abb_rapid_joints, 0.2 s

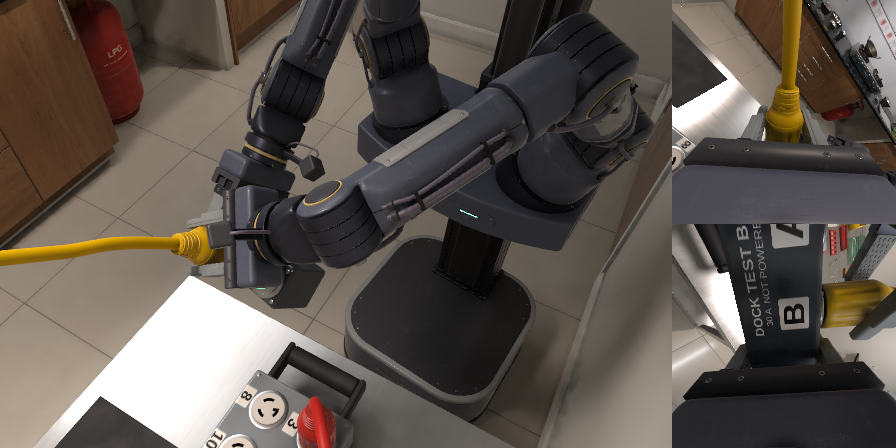R joints -51 32 -47 109 -29 5 134, 581 -138 204, 73 3 -68, 68 -13 72, 75. L joints -23 52 -7 57 44 52 140, 643 -116 272, 22 -80 -55, -65 -55 53, 47. Torso joints 534. Camera 883 275 821, -52 -39 -76, -60 80 0
T_ROB_R: MoveAbsJ [-50.9,31.7,-46.6,108.7,-29.2,5.1,134.1], vmax, fine, tool0;
T_ROB_R: g_MoveTo 74.9;
T_ROB_L: MoveAbsJ [-22.6,52.3,-7.3,57.2,43.6,52.2,139.6], vmax, fine, tool0;
T_ROB_L: g_MoveTo 47.1;
Set_torso [534.4];

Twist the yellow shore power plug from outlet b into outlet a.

T_ROB_R: MoveAbsJ [-49.8,30.8,-45.4,109.9,-29.9,4.2,132.9], vmax, fine, tool0;
T_ROB_R: g_MoveTo 65.0;
T_ROB_L: MoveAbsJ [-22.5,53.0,-7.4,54.5,43.5,53.2,140.3], vmax, fine, tool0;
T_ROB_L: g_MoveTo 37.4;
